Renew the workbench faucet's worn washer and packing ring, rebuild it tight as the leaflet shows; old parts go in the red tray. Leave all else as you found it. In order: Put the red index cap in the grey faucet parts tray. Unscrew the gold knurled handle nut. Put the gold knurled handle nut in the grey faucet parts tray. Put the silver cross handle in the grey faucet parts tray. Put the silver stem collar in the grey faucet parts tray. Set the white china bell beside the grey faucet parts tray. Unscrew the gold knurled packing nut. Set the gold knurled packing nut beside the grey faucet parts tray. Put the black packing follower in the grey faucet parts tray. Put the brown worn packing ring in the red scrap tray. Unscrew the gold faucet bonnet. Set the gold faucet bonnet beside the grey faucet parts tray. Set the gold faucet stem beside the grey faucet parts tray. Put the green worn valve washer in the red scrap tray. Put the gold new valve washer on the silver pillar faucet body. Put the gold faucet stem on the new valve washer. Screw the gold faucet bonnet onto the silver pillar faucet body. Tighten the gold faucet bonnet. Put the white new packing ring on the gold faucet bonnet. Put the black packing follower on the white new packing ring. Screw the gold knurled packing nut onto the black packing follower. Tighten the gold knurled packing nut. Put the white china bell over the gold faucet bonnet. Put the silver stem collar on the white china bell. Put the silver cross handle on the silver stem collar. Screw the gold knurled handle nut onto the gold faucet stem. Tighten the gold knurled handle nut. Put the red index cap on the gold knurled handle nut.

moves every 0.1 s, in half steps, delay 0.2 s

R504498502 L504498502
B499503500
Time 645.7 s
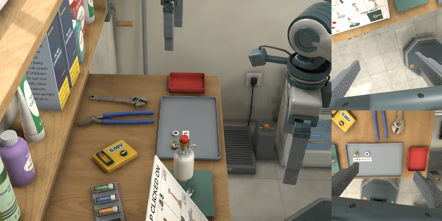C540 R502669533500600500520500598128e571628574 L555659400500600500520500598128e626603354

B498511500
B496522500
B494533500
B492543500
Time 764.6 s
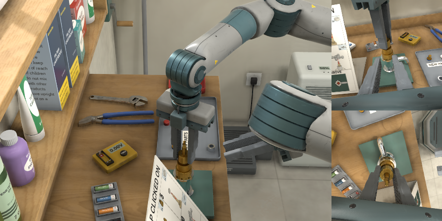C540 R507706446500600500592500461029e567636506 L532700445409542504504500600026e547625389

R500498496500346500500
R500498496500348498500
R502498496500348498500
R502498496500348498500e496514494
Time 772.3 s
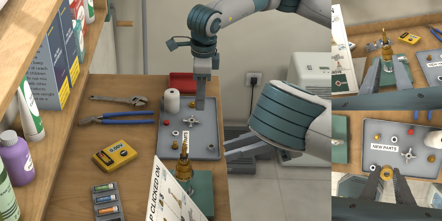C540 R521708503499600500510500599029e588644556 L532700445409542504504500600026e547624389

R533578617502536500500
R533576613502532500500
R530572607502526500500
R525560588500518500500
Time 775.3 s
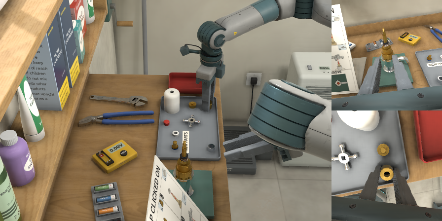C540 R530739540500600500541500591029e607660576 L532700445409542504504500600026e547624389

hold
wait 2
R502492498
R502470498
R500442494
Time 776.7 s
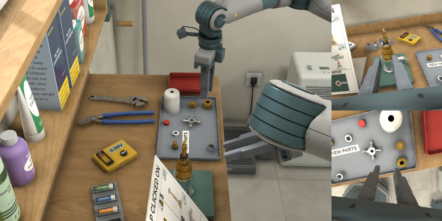C540 R527716527500600500538500592032e600648570 L532700445409542504504500600026e547625389

R471430365500482500500
R469434361500480500500e432460400
R469438359500480500500
R467442357500480500500
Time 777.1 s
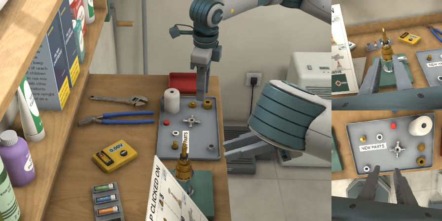C540 R522703507500600500529500596032e590642557 L532700445409542504504500600026e547625389

R467444357500482500500
R467450357500482500500
R468454355500482502500
R468458355500480502500
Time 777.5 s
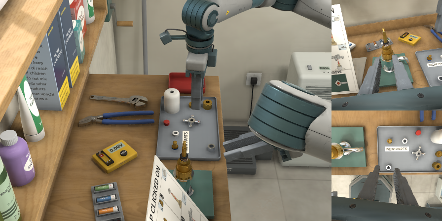C540 R516694485500600500519500598032e579636540 L532700445409542504504500600026e547625389

R469466357500482502500
R471476365500486502500
R475492390
R482504418
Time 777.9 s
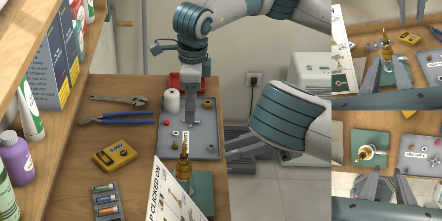C540 R510687462500600500508500600032e572632519 L532700445409542504504500600026e547625389

R490508451
hold
R501502492
hold
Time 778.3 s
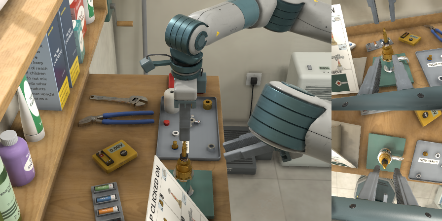C540 R507687447500600501505499600032e568632504 L532700444409542504504500600026e547625389

hold
R502516502
R504534502
R504558502e493530509
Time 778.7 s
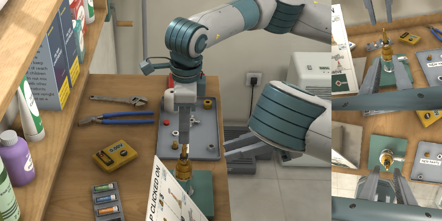C540 R506687446500600500505500600032e568633503 L532700444409542504504500600026e547625389

R502574502e493536511
R502574502
R504564500
R504544500
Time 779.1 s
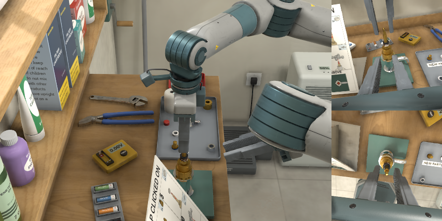C540 R506697446500600500505500600032e567636505 L532700444409542504504500600026e547625389

R504526500
hold
hold
hold
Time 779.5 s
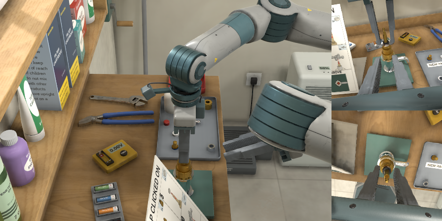C540 R506704446500600500505500600032e566640507 L532700444409542504504500600026e547625389

R502498500500498500468
hold
hold
hold
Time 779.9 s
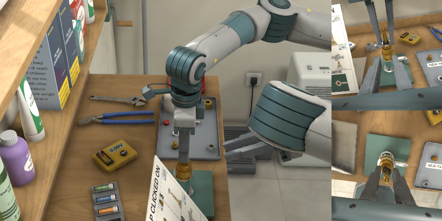C540 R506704446500600500505500600020e566641507 L532700444409542504504500600026e547625389

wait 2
R502470500
R502442500
R504410500
R506396504
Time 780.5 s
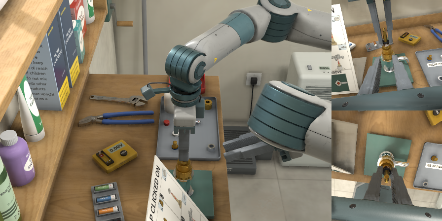C540 R506703446500600500504500600019e566640507 L532700444409542504504500600026e547625389

R512408521500502500500
R518432546
R528472578500504500500
R536508607500506498500
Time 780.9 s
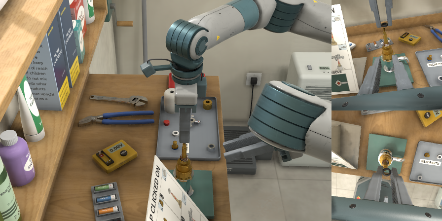C540 R507688448499600500505500600019e568633505 L532700444409542504504500600026e547625389

R540538624
R542556630500506498500
R544570630500506498500
R542576628e546542622
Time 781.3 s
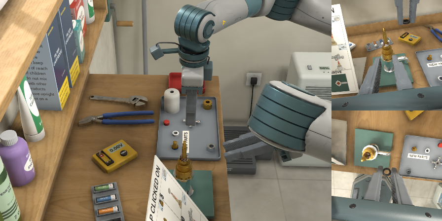C540 R512689464499600500507500600019e572632520 L532700445409542504504500600026e547625389

R542580624500506500500
R542584622
R543586620500506500500
R541588620500506498500
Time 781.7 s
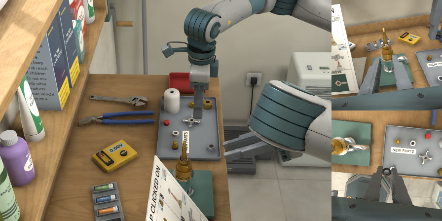C540 R518701484499600500510500599019e579638541 L532700445409542504504500600026e547625389

R541590620500506498500
R539590617500506500500
R539590613500504500500
R538586607500504500500
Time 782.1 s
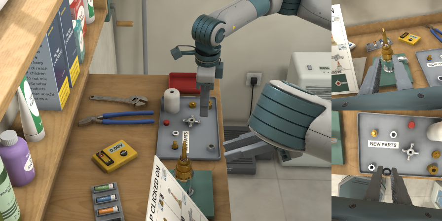C540 R524716504500600500513500599019e588647557 L532700445409542504504500600026e547625389

R531574589e548538550
R525556568
R515534539
R509516519
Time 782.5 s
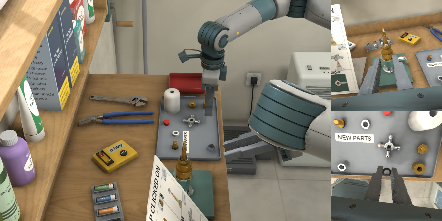C540 R529729520500600499515501599019e598655569 L532700445409542504504500600026e547625389

hold
hold
hold
hold
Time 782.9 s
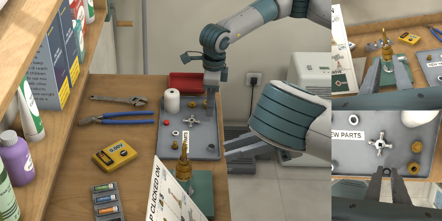C540 R531733524500600500515500599019e601657571 L532700445409542504504500600026e547625389

hold
hold
R500496496
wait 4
R502498496
R502500496
R502504496
R502508498
R500512498
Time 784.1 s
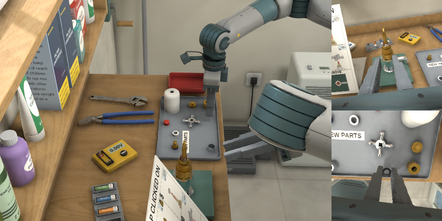C540 R531733524500600500515500599019e601657571 L532700445409542504504500600026e547625389

R500512498
R502512498
R502512498
R502512498
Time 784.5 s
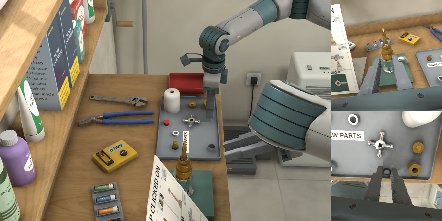C540 R530735524500600500515500599019e601658571 L532700445409542504504500600026e547625389

R502512498
R502512498
R500512498
R500512498
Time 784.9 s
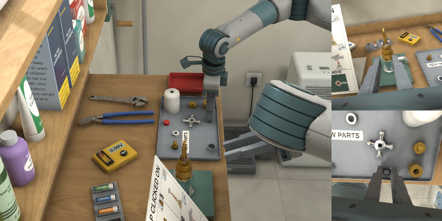C540 R531737524500600500515500599019e601659571 L532700445409542504504500600026e547625389

R502512498
R502508498
hold
hold
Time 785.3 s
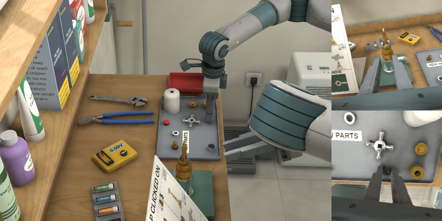C540 R530739524500600500515500599019e601660571 L532700445409542504504500600026e547625389

hold
R502498498500500500513
hold
hold
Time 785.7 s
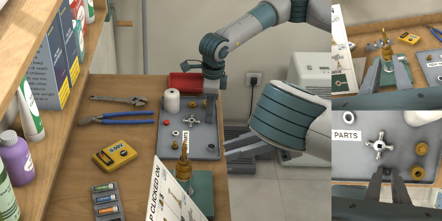C540 R531740524500600500515500599019e601661571 L532700445409542504504500600026e547625389

hold
R502492496
R500470496
R500442494
R495408482
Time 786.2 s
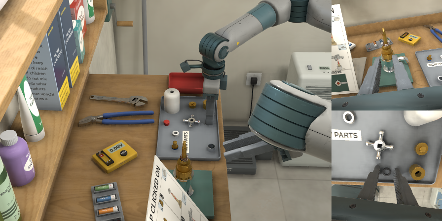C540 R531740524500600500515500599032e601661571 L532700445409542504504500600026e547625389

R491384463500498500500
R485374441502496500500e465434461
R478376422502496500500
R474384404502494500500
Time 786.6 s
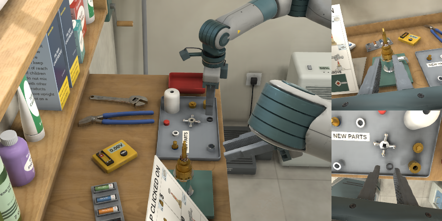C540 R530726521500600500515501599032e600655570 L532700445409542504504500600026e547625389

R471394391500494500500
R467404383500494500500
R466412377500494500500
R464420371500494500500
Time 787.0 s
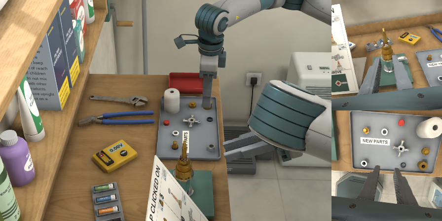C540 R525708506500600500512500599032e592645561 L532700445409542504504500600026e547625389

R463428367e435456384
R461434362500496500500e438460377
R461440360500494500500e442464371
R461448358e447472365
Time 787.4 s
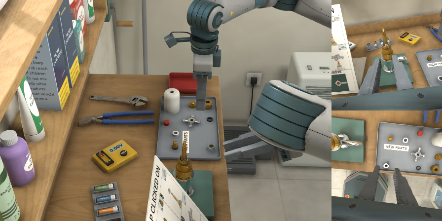C540 R519695486500600500509500600032e582638546 L532700445409542504504500600026e547625389

R459454358500494502500e453474360
R461464360
R463476367500496502500
R471494391
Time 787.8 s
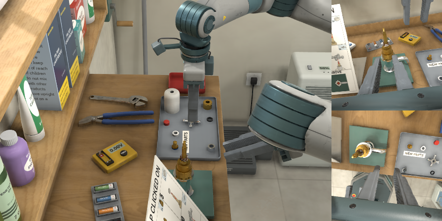C540 R512687464501600500506500600032e574632525 L532700445409542504504500600026e547625389

R478508420
R488512455
hold
hold
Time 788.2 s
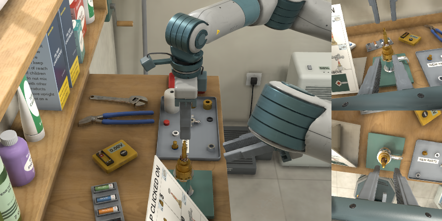C540 R507686447501600500505500600032e569631506 L532700444409542504504500600026e547625389

hold
hold
hold
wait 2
R504498502
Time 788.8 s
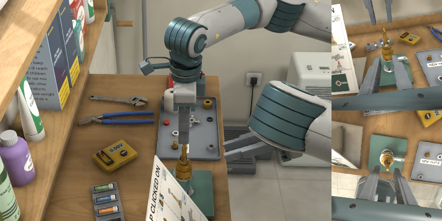C540 R506687446500600500505500600032e568632503 L532700444409542504504500600026e547625389

hold
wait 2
R504518502
R504538502
R504566502
